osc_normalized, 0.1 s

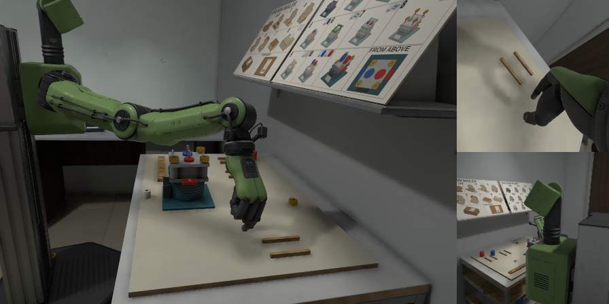R 440 -717 877, -12 23 -96, 7 -97 -24, 19, tips 15 23 124, 15 71 126, 6 43 74, -10 40 66. Base. Camera 172 -1184 1193, 42 86 -30, 91 -42 7

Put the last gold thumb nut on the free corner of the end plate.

[0.000, 0.000, 0.000, 0.000, 0.000, 0.000, 0.61, 0.000, 0.000, 0.000, 0.000, 0.000, 0.000, 0.000, 0.000, 0.000, 0.000, 0.000, 0.000, 0.000, 0.000, 0.016]
